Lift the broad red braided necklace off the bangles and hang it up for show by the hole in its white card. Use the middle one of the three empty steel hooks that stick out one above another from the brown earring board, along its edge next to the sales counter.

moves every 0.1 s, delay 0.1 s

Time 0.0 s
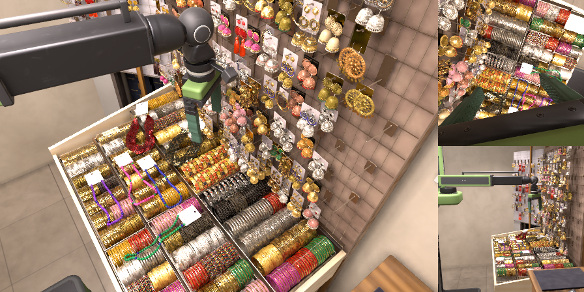C546 R493637407506600502460504409110e466570396

hold
R500500501501502499500
R499500503501504498500
R499499505502507497500
R498498508504511495500
R498498510506515493500
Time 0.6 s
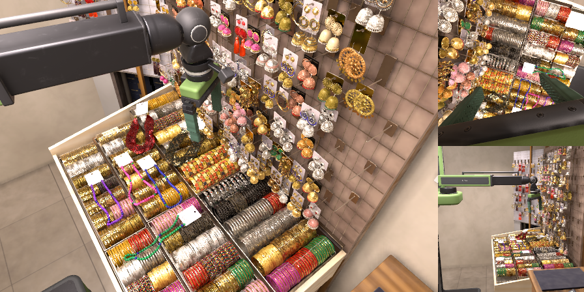C546 R492637408508600503455507411110e465570396

R496496512507519492500
R495495513509521492500
R495494515510522492500
R494493515511523492500
R493492516512523493500
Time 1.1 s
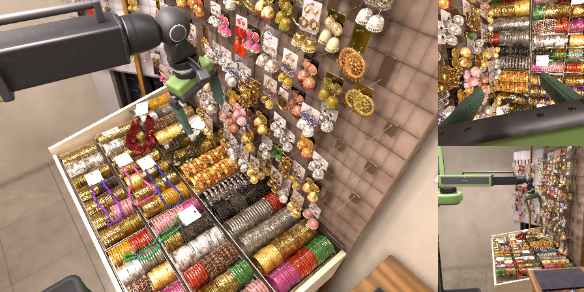C546 R490634415524596512430525433110e452570396

R492492515513523493500
R492491515514522494500
R491490515515522495500
R490489515515522496500
R489489515516521498500
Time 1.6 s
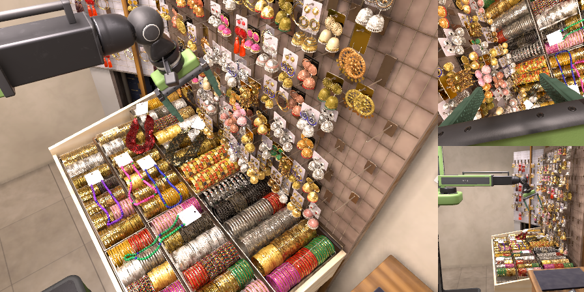C546 R487631421537591520416542464110e442570396

R488489515516521498500
R487489515517521499500
R486488515517520500500
R486488515518520501500
R485489515519519502500
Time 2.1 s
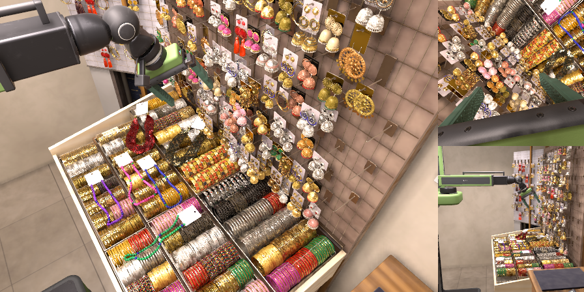C546 R481626428547584528412547504110e430570396

R484490515519519503500
R483490514519519504500
R482490514519519505500
R482490514519518506497
R481490515519517507500
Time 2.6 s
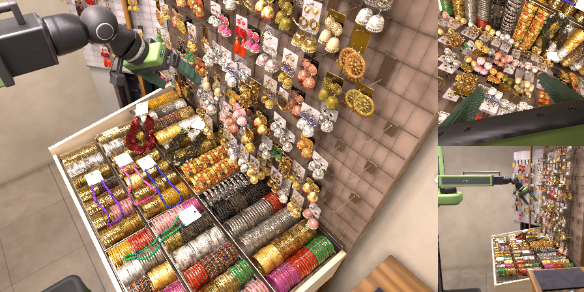C546 R474622434552577537417536543110e419570395

R481491514519517508496
R481492514519517509500
R480493514518517510500
R480494515518516511500
R480495515518516512497
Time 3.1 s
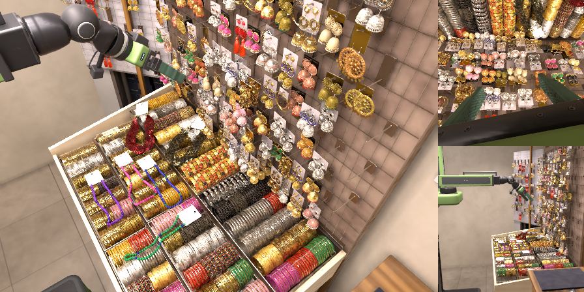C546 R465618440554572544430509571105e410570396

R480496516518515513500
R480496516517515514497
R480497516517515514500
R480497517516515515500
R480498518516515515500
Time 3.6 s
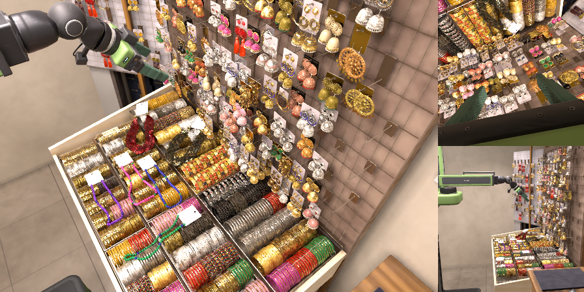C546 R456617447551570551450476583099e404570397

R481498518516515516495
R481498519516515516500
R481498520516515516500
R481498520516514516500
R481497520516514517495
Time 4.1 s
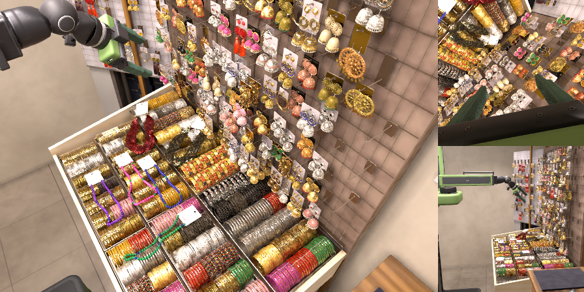C546 R448616456547569556480447582094e399570401

R480497521516514517500
R480496521515514518500
R480497522514513518500
R479497522514513518496
R479497522514513518500
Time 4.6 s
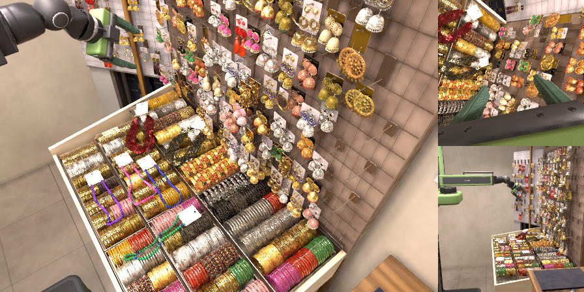C546 R439614465541567562514428568085e394570405

R478497523514513519500
R478496524514513519500
R479496525514513520497
R479496526513513520500
R480496528513512520500
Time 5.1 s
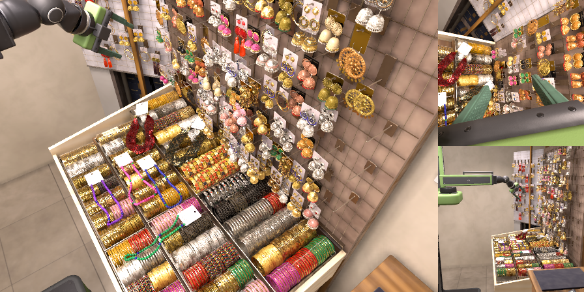C546 R429613477535564568551426544082e389570412

R480496532512512521500
R481496536512512521500
R482496541512512521500
R483495545511511521500
R485495549511511521500
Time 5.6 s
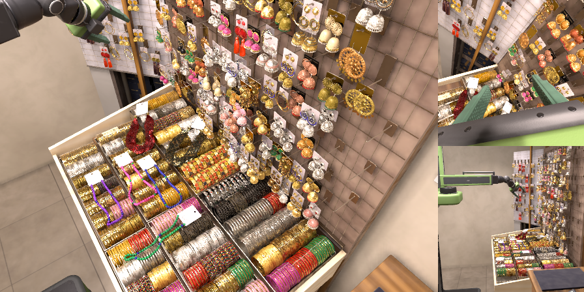C546 R421611491529562573577439521082e387570420

R486495552510510521500
R488496552509509519500
R490497548507508516500
R492497540506506512500
R494498530504504509500
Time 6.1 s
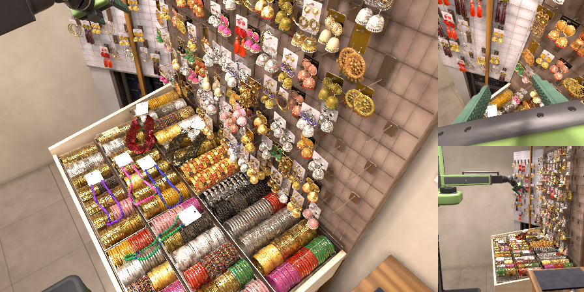C546 R416610513522560577593463502082e388570439

R496498518
R498499509
hold
R500499500500500500500
hold
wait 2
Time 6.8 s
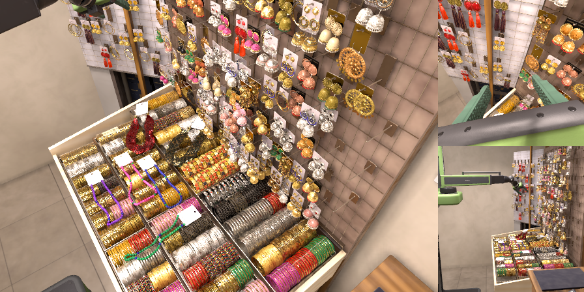C546 R414609519521559578595468499082e388570446

hold
R500502500
R500505500
R500509500e501509500
R500513500e501513500
R500517500e501517500
R500521500e500521500
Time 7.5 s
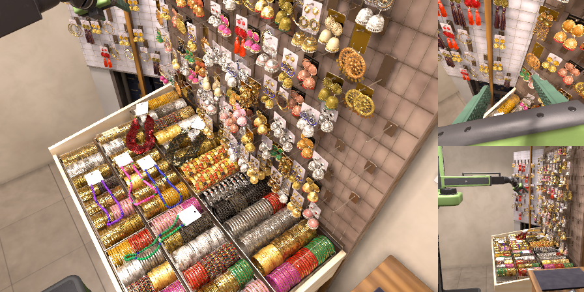C546 R414612519521559578595468499082e388573446

R500525500e501524501
R500528500e501526501
R501532500e501527502
R501533500e502527503
R500532500e501527502
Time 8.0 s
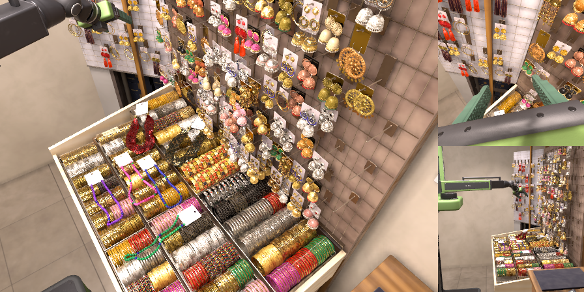C546 R414623519521559578595469499082e388583446

R500531500e501527501
R500531500e500527501
R500530500e501527501
R500530500502500500500e500527500
R500531500e500527501
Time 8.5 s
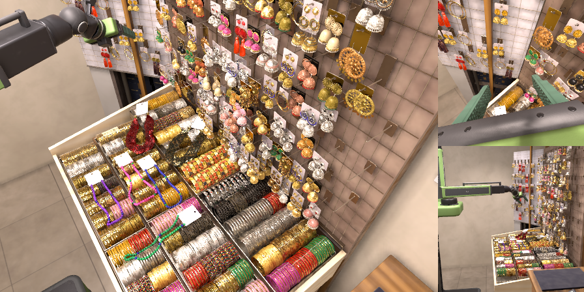C546 R414636519520560577595469499082e388596446

R500531500e501527501
R500531500e500527501
R500529500e500527500
R500529500e500527500
R500530500e500527501
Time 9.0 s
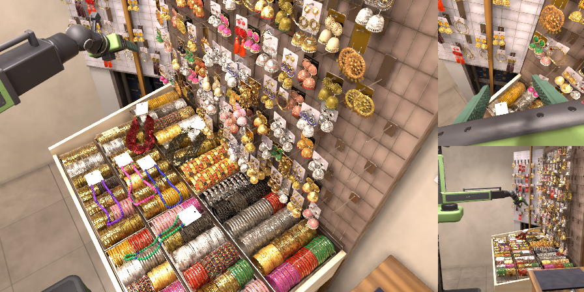C546 R414649519520560577595469499082e388608446

R501531500e500527501
R501531500e500527501
R500529500e500527500
R500529500e500527500
R500530500e500527501
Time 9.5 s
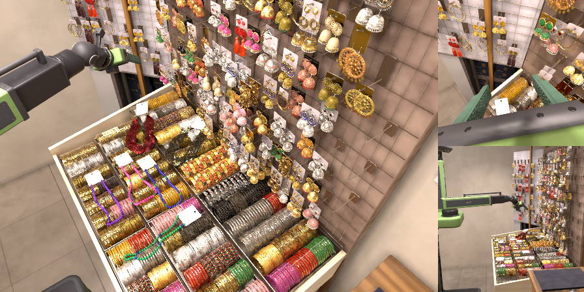C546 R414661519520560577595469499082e388621446

R500530500e500527501
R500530500e500527501
R500530500e500527501
R500530500e500527501
R500531500e500527501
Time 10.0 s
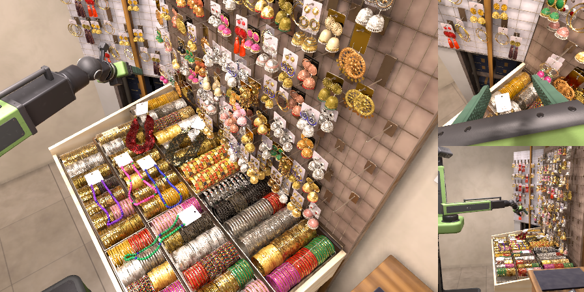C546 R414674519520560577595469499082e388633446

R500530500e500527501
R500530500e500527501
R500530500e500527501
R500529500e500527501
R500530500e500527501
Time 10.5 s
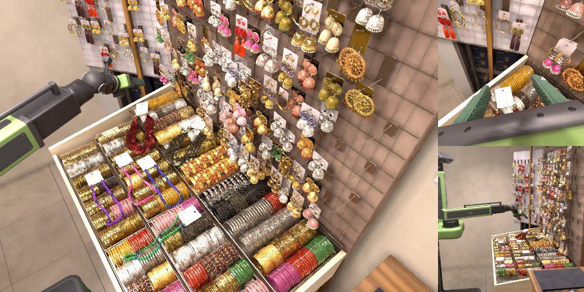C546 R414686519520560577595469499082e388646446

R500531500e500527501
R501531500e500527501
R501530500e500527501
R500528500e500527500
R500525500e499527498
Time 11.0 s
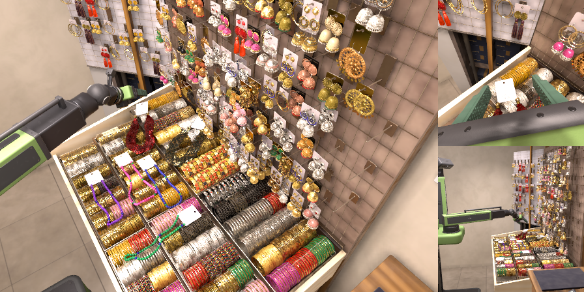C546 R414699519520560577595469499082e388658446

R500522500e499525498
R500517500e499520499
R500512500e500513500
R500508500e500508500
hold
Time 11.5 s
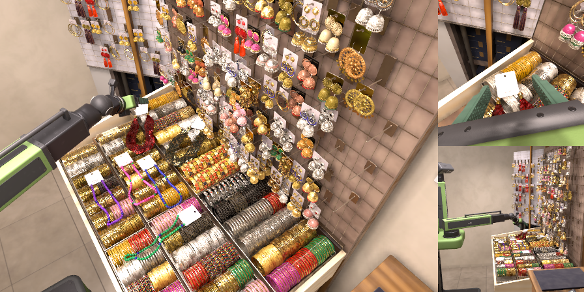C546 R414708519521559578595469499082e388669445

hold
hold
hold
R500502500
R500509500e500509500
R500515500e500515500
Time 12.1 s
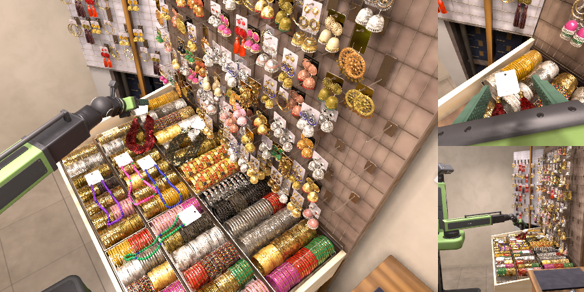C546 R414709519520559578595469499082e388669445

R500517500e500518500
R500512500e500513500
R500506500
hold
hold
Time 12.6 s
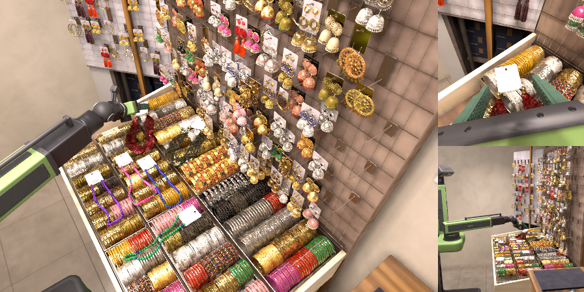C546 R414714519520559578595469499082e388675445

R501505506498500501496
R501509512495500502488
R502514517493501502500
R502515517492501502500
R501514514492500502500
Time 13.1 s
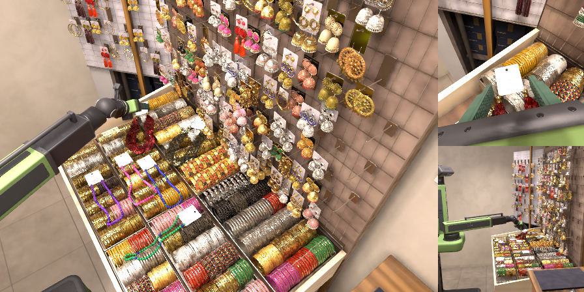C546 R415718523520564574596471500070e389675451

R501512510493500502500
R501509507495500502500
R501507505496500501500
hold
hold
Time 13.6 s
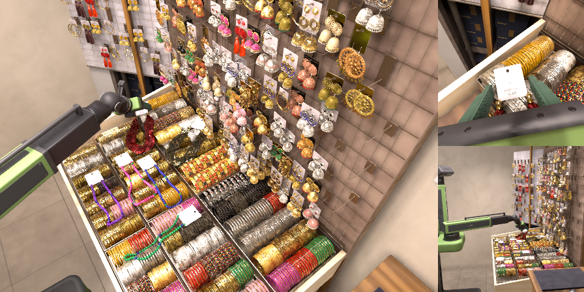C546 R415722528518571568596473502070e391675460

hold
hold
R500500500500500500497
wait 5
R500500500500500500497
hold
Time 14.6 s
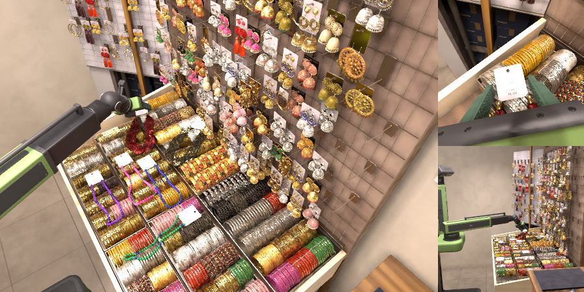C546 R415722528518571568596473503067e391675460

R500500500500500500497
hold
R500500500500500500497
hold
R500500500500500500497
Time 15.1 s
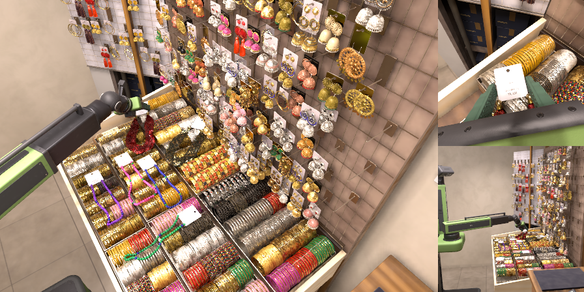C546 R415722528518571568596473503058e391675460

hold
R500500500500500500497
hold
R501498499502500500500
R501494499504500501500
R501489497507500501500
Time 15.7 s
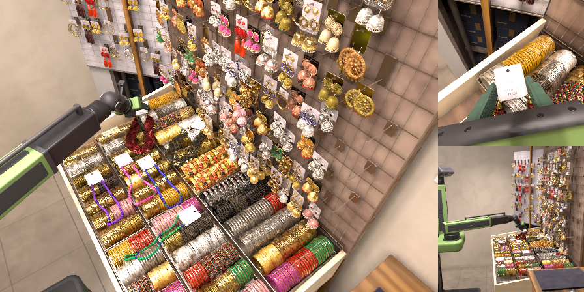C546 R415722527518570569596473502056e391675460

R501483495510500501500
R501476492514500502500
R502469488517500502500
R503463484520500503500
R504458481521500503500
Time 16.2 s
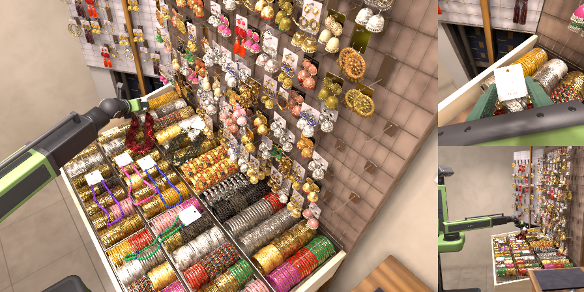C546 R416713524516556581597476497056e392675450

R505455478522501503500
R506452476523501503500
R505450474523500503500
R506449473523500503500
R506448471523500503500
